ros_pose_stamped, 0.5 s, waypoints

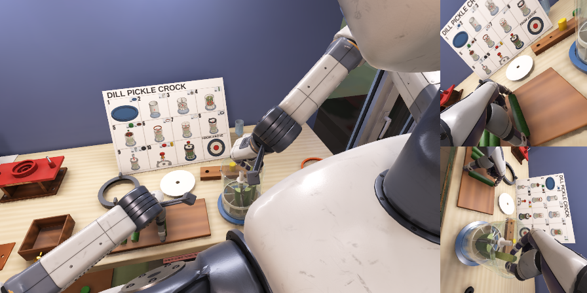R 411 -56 153, 11 -43 -90, 81 56 -17, 6, tips 15 32 125, 15 62 125, 6 43 70, -10 41 62, -21 40 56. L 443 216 27, 0 0 -100, -99 14 0, 72, tips 15 12 123, 15 -105 124, 6 -43 74, -10 -40 66, -22 -39 59. Base. Camera 2 203 621, 72 -29 -63, -39 -92 -2
right_pose: {position: {x: 0.4111, y: -0.0555, z: 0.1530}, orientation: {x: 0.433, y: 0.872, z: -0.173, w: 0.151}}
right_gripper: {position: 0.0058}
right_thumb: {thumb_x: 0.0154, thumb_y: 0.0319, thumb_z: 0.1246}
right_index: {index_x: 0.0155, index_y: 0.0619, index_z: 0.1255}
right_middle: {middle_x: 0.0061, middle_y: 0.0435, middle_z: 0.0697}
right_ring: {ring_x: -0.0102, ring_y: 0.0409, ring_z: 0.0622}
right_little: {little_x: -0.0211, little_y: 0.0400, little_z: 0.0561}
left_pose: {position: {x: 0.4429, y: 0.2165, z: 0.0275}, orientation: {x: -0.655, y: 0.755, z: 0.000, w: 0.000}}
left_gripper: {position: 0.0716}
left_thumb: {thumb_x: 0.0147, thumb_y: 0.0122, thumb_z: 0.1230}
left_index: {index_x: 0.0153, index_y: -0.1055, index_z: 0.1237}
left_middle: {middle_x: 0.0062, middle_y: -0.0433, middle_z: 0.0740}
left_ring: {ring_x: -0.0097, ring_y: -0.0402, ring_z: 0.0661}
left_little: {little_x: -0.0218, little_y: -0.0395, little_z: 0.0592}
base: {forward: 0.0000, left: 0.0000, turn_left: 0.000}

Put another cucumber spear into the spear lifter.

right_pose: {position: {x: 0.4105, y: -0.0527, z: 0.1174}, orientation: {x: 0.434, y: 0.872, z: -0.173, w: 0.151}}
right_gripper: {position: 0.0000}
right_thumb: {thumb_x: 0.0155, thumb_y: 0.0351, thumb_z: 0.1241}
right_index: {index_x: 0.0157, index_y: 0.0588, index_z: 0.1246}
right_middle: {middle_x: 0.0060, middle_y: 0.0435, middle_z: 0.0698}
right_ring: {ring_x: -0.0102, ring_y: 0.0409, ring_z: 0.0632}
right_little: {little_x: -0.0211, little_y: 0.0400, little_z: 0.0572}
left_pose: {position: {x: 0.4428, y: 0.2155, z: 0.0260}, orientation: {x: -0.656, y: 0.755, z: 0.000, w: -0.001}}
left_thumb: {thumb_x: 0.0156, thumb_y: 0.0124, thumb_z: 0.1231}
left_index: {index_x: 0.0153, index_y: -0.1047, index_z: 0.1240}
left_middle: {middle_x: 0.0063, middle_y: -0.0437, middle_z: 0.0733}
left_ring: {ring_x: -0.0097, ring_y: -0.0402, ring_z: 0.0659}
left_little: {little_x: -0.0216, little_y: -0.0395, little_z: 0.0593}
base: {forward: 0.0000, left: -0.0002, turn_left: 0.000}
